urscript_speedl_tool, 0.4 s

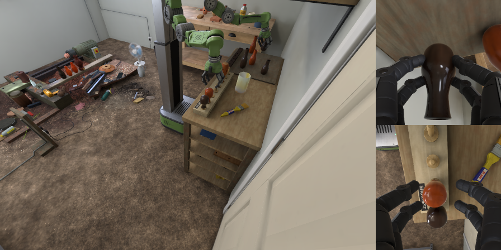R 158 540 821, 9 99 8, 86 -4 -51, 53, tips 19 -35 146, 18 34 146, -18 34 146, -18 -34 146. L 731 594 1539, 38 91 16, -57 10 82, 35, tips 19 25 145, 18 -26 146, -18 -25 145, -18 25 146. Base. Camera 1514, 1 75 66, 100 -1 0

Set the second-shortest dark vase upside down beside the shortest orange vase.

speedl(in_tool([0.167, 0.028, -0.011, 0.19, 0.63, 0.20]), a=5) # right
rq_move(144) # right
set_thumb([0.000, -0.003, 0.003]) # right
set_index([0.000, 0.006, 0.001]) # right
set_middle([0.000, 0.006, 0.001]) # right
set_ring([0.000, -0.006, 0.001]) # right
speedl(in_tool([0.141, -0.065, -0.167, 0.45, 0.44, -0.04]), a=5) # left
rq_move(214) # left
set_thumb([-0.001, -0.004, -0.001]) # left
set_index([0.000, 0.005, -0.004]) # left
set_middle([0.000, 0.006, -0.004]) # left
set_ring([0.000, -0.009, -0.005]) # left
set_base([0.000, 0.000, 0.000])
